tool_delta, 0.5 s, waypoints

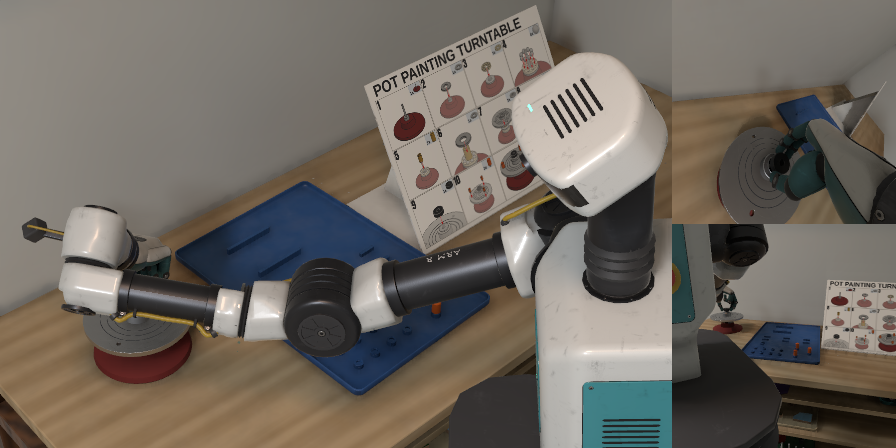R -292 1080 1211, 0 100 1, 28 -1 96, 25, tips 17 26 124, 24 66 125, 6 67 125, -10 43 56, -22 41 51. Base. Camera 1930, 0 62 79, 100 0 0

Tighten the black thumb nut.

R500500501501500402506t500497500i500502500m500503500r500500500l501500500 B500500500
